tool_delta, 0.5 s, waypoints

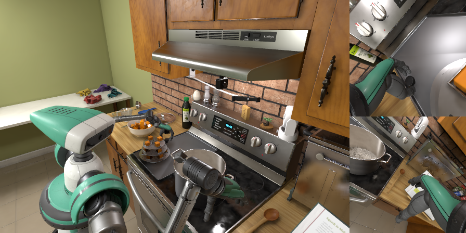R 124 500 428, 0 100 0, 82 0 57, 96, tips 15 -12 123, 21 106 124, 4 106 125, -13 107 122, -28 104 102. L -80 749 1235, 0 100 1, -94 0 -34, 40, tips 15 -19 124, 24 -74 126, 7 -74 125, -10 -40 66, -21 -39 59. Base. Camera 784, -1 42 91, 100 3 0

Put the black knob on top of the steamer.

R500500500 L500499503500500500485t500491500i500506499m500509500l499500500
